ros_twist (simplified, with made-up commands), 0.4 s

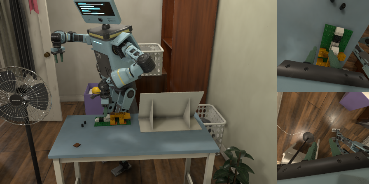R 350 -330 313, 0 0 -100, -97 -25 0, 41. L 281 421 96, 1 0 -100, -47 -89 0, 40. Base. Camera 889 1720 828, -52 -77 -38, -83 56 0

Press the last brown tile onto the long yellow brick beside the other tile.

right_twist: {linear: {x: 0.000, y: 0.000, z: 0.000}, angular: {x: 0.00, y: 0.00, z: 0.00}}
right_gripper: {position: 0.041}
left_twist: {linear: {x: 0.000, y: 0.000, z: 0.000}, angular: {x: 0.00, y: 0.00, z: 0.00}}
left_gripper: {position: 0.040}
cmd_vel: {linear: {x: 0.059, y: -0.043}, angular: {z: 0.102}}
